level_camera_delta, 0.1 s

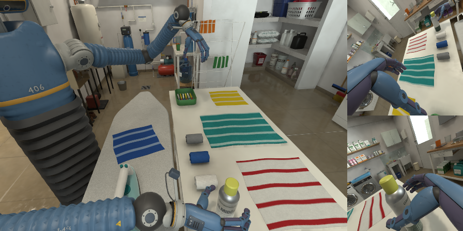R 143 490 274, 70 38 60, 66 -4 -75, 95, tips 15 -14 141, 23 96 142, 6 96 142, -10 96 137. L 103 260 975, 0 100 0, -73 0 69, 116, tips 15 25 140, 23 -108 142, 6 -108 142, -11 -109 137. Camera 1514, -2 55 83, 100 3 0

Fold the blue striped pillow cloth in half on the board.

R472478477500500500484t500508500i500492500m500492500r500495500 L473516488500517500485t500490502i500510500m500510500r500510500
